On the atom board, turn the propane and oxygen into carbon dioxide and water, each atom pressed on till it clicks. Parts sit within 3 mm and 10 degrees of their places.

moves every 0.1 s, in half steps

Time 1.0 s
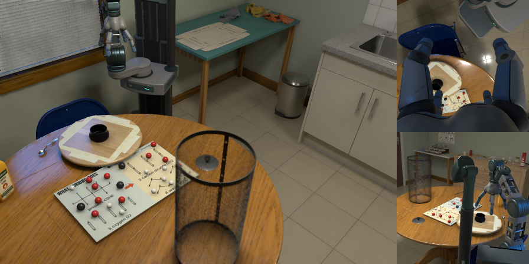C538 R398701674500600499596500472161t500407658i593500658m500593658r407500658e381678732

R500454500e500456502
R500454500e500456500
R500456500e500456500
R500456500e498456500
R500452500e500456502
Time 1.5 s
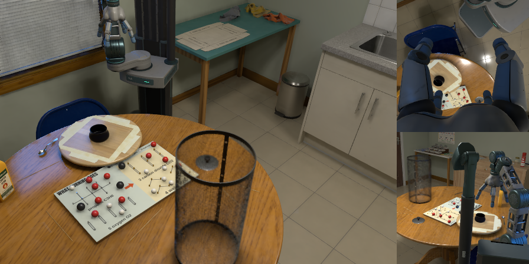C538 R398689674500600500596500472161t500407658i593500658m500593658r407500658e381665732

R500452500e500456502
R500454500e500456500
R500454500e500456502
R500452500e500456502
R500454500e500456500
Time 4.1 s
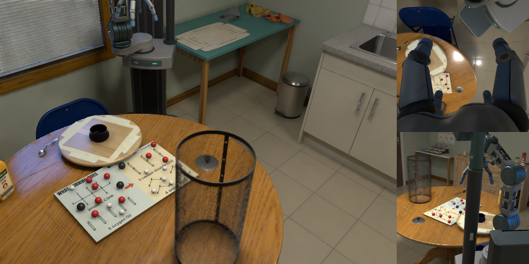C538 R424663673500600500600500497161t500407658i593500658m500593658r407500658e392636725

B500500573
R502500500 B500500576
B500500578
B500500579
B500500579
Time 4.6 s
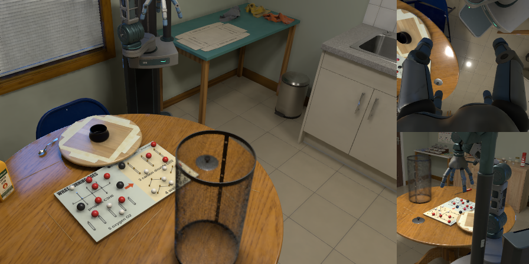C538 R454663680500600500596500527161t500407658i593500658m500593658r407500658e408636721

B500500579
B500500577
B500500574
B500500569
B500500564
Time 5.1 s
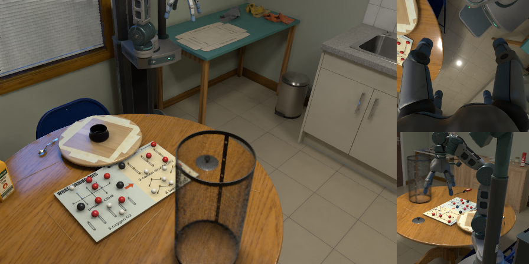C538 R482663697500600500583500556161t500407658i593500658m500593658r407500658e424636721

B500500558
B500500552
B500500545
B500500537
R498498498 B500500529
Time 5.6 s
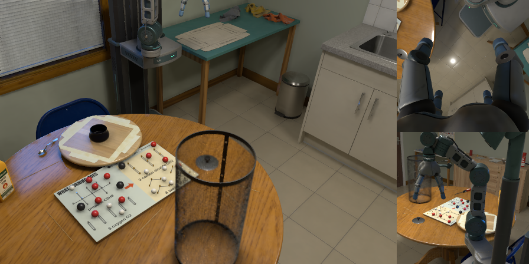C538 R495663710500600500572500570161t500407658i593500658m500593658r407500658e435636724

B500500520
B500500511
B501500503
R498500500 B505500500
B512500499
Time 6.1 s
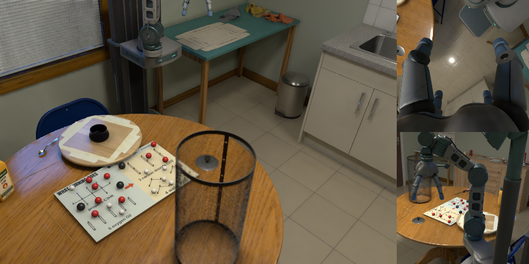C538 R497662711500600500570500572161t500407658i593500658m500593658r407500658e437636724

B519500499
B526500500
B532500500
B538500500
B544500500
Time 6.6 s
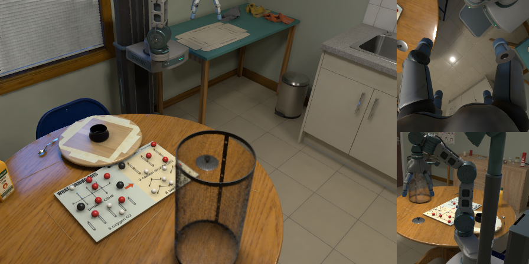C538 R510663699500600500570500572161t500407658i593500658m500593658r407500658e448636713

B550500500
B554500500
B558500500
B562500500
B565500500
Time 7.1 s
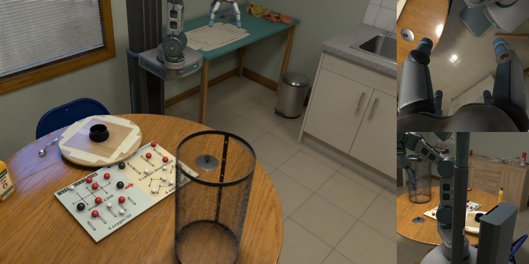C538 R533663676500600500570500572161t500407658i593500658m500593658r407500658e471636691

B567500500
B568500500
B569500500
B570500500
B570500500
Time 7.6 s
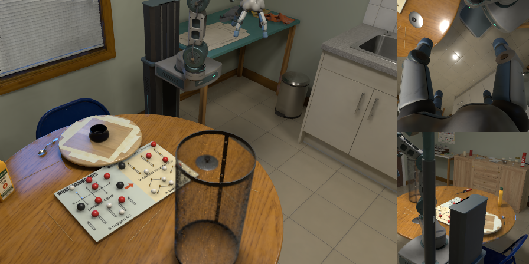C538 R561663649500600500570500572161t500407658i593500658m500593658r407500658e498636664

B568500500
R500500500 B566500500
B564500500
B560500501
B556500501
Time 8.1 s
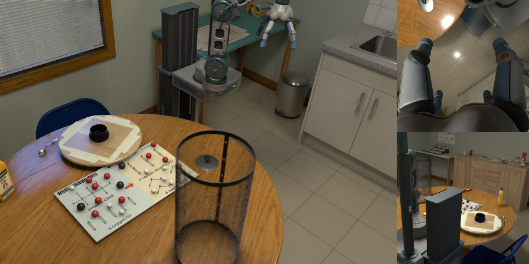C538 R587663624500600500570500572161t500407658i593500658m500593658r407500658e525636639

B552500500
B548500500
B542500500
B536500500
B529500500
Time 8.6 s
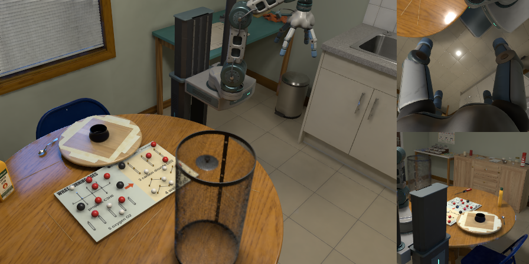C538 R604663607500600500570500572161t500407658i593500658m500593658r407500658e543636621

B523500500
B517500500
B510500500
B503500499
B501500495
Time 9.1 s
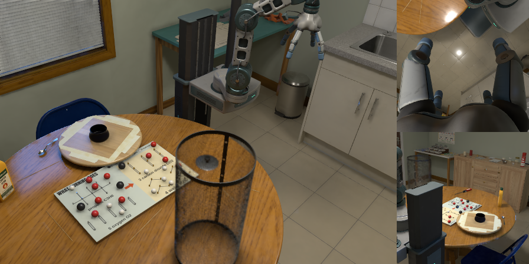C538 R609663603500600500570500572161t500407658i593500658m500593658r407500658e549636615

B502500489
B505500481
B507500474
B509500468
R498500498 B510500462
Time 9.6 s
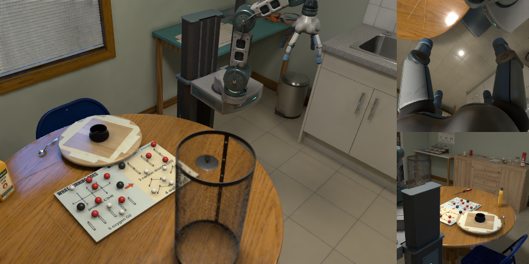C538 R605663593500600500576500565161t500407658i593500658m500593658r407500658e547636611

B512500456
B513499450
B515499445
B516499441
B517499437
